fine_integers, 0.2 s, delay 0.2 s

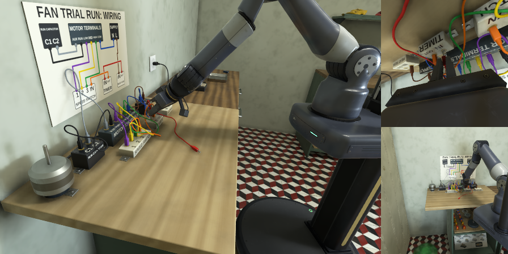R 692 -132 62, 56 -41 -72, 59 81 0, 10. Base. Camera 649 650 388, -12 -89 -44, -99 10 6
69162,-13248,6228,7345,22763,-3022,988,0,0,0

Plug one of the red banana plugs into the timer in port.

68929,-13218,6244,7368,22911,-2958,526,2,6,0
